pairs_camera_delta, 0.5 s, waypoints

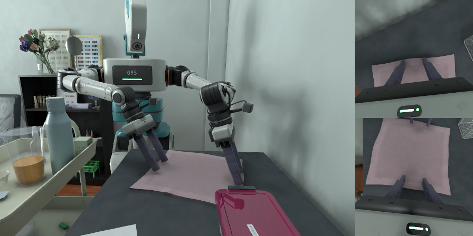R -61 154 671, 47 88 4, -32 21 -92, 60. L 187 174 595, 32 94 10, -32 21 -92, 60. Camera 1072, 1 -98 -22

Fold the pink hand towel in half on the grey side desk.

R: position x=+0 y=+9 z=+3 | L: position x=+0 y=+8 z=+2
